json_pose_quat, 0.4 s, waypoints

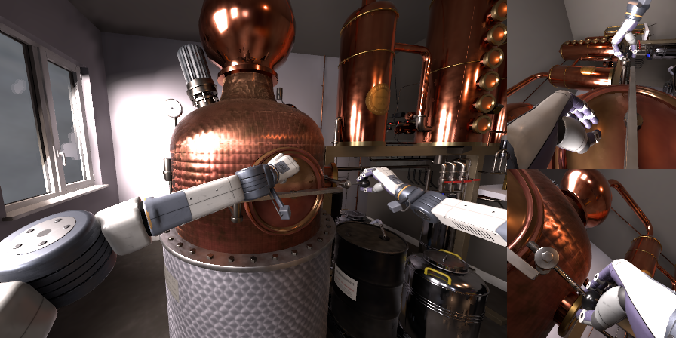R 759 -525 1401, 94 12 -32, 31 14 94, 22, tips 17 16 125, 21 53 126, 4 54 126, -12 53 122, -27 60 110. L 701 -187 1439, 91 -21 -36, -4 81 -59, 9, tips 16 -35 124, 21 -59 125, 4 -60 126, -13 -59 122, -28 -62 109. Base. Camera 138 -11 1541, 98 -11 -13, -11 -99 0
{"right": {"position": [0.759, -0.525, 1.401], "rotation": [0.406, 0.507, 0.636, 0.416], "gripper": 0.022, "thumb": [0.017, 0.016, 0.125], "index": [0.021, 0.053, 0.126], "middle": [0.004, 0.054, 0.126], "ring": [-0.012, 0.053, 0.122], "little": [-0.027, 0.060, 0.110]}, "left": {"position": [0.701, -0.187, 1.439], "rotation": [0.509, -0.185, 0.802, -0.250], "gripper": 0.009, "thumb": [0.016, -0.035, 0.124], "index": [0.021, -0.059, 0.125], "middle": [0.004, -0.060, 0.126], "ring": [-0.013, -0.059, 0.122], "little": [-0.028, -0.062, 0.109]}, "base": [0.000, 0.000, 0.000]}

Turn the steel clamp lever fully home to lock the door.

{"right": {"position": [0.759, -0.518, 1.437], "rotation": [0.507, 0.419, 0.682, 0.322], "gripper": 0.001, "thumb": [0.017, 0.045, 0.118], "index": [0.020, 0.043, 0.121], "middle": [0.004, 0.050, 0.123], "ring": [-0.012, 0.049, 0.122], "little": [-0.027, 0.051, 0.110]}, "left": {"position": [0.709, -0.184, 1.435], "rotation": [0.504, -0.185, 0.805, -0.251], "gripper": 0.016, "thumb": [0.015, -0.028, 0.125], "middle": [0.004, -0.059, 0.125], "ring": [-0.012, -0.061, 0.122]}, "base": [-0.001, 0.000, 0.000]}
